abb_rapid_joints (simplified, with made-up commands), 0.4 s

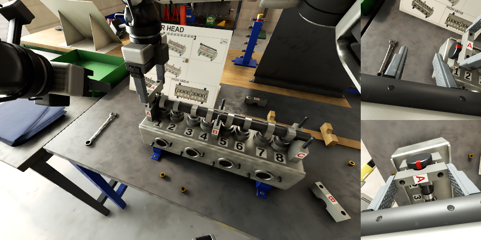R joints 114 8 -105 76 -64 85 4, 466 5 203, -1 0 -100, 86 -50 -1, 85. L joints 127 56 -115 137 -119 57 73, 442 135 239, 72 -26 -64, -34 -94 0, 45. Torso joints 378. Base. Head -9 46. Camera 120 -13 432, 68 -11 -72, -16 -99 0
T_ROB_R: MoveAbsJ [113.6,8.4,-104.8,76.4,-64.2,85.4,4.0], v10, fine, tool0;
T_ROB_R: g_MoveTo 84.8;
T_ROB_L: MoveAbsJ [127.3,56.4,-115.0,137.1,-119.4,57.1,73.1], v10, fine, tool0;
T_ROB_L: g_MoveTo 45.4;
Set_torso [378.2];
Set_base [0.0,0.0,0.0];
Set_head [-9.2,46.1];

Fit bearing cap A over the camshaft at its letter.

T_ROB_R: MoveAbsJ [112.2,8.5,-105.7,77.5,-65.4,83.6,4.6], v50, fine, tool0;
T_ROB_R: g_MoveTo 75.1;
Set_base [-0.2,0.0,0.0];
